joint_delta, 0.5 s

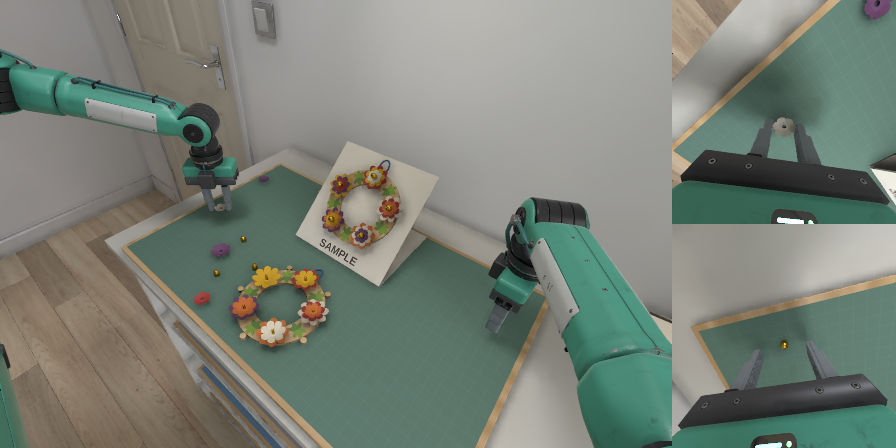R joints 84 32 -93 64 -92 82 -60, 743 -262 49, 0 0 -100, -100 -4 0, 64. L joints 93 64 -107 108 87 -76 -89, 538 368 53, 0 0 -100, 73 -68 0, 32. Torso joints 609. Base. Camera 266 -315 574, 53 54 -65, 72 -70 1

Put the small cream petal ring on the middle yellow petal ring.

R492501520502487511500500 L510369519526515482725499 T498 B500500500
